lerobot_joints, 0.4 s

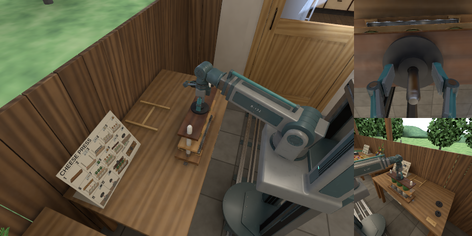R joints 18 98 12 12 0 -98 -18, 504 -150 273, 0 0 -100, 0 -100 0, 62. Torso joints 683. Base. Camera 331 652 1030, 25 -64 -73, -93 -36 -1
{"j1.pos": 18.2, "j2.pos": 98.1, "j3.pos": 11.5, "j4.pos": 11.5, "j5.pos": -0.1, "j6.pos": -98.1, "j7.pos": -18.1, "grip.pos": 65, "t1.pos": 682.7, "forward.pos": 0.0, "left.pos": 0.0, "turn_left.pos": 0.0}

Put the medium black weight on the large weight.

{"j1.pos": 18.5, "j2.pos": 100.4, "j3.pos": 16.4, "j4.pos": 16.4, "j5.pos": -0.1, "j6.pos": -100.4, "j7.pos": -18.5, "grip.pos": 65, "t1.pos": 682.5, "forward.pos": 0.0, "left.pos": 0.0, "turn_left.pos": 0.0}
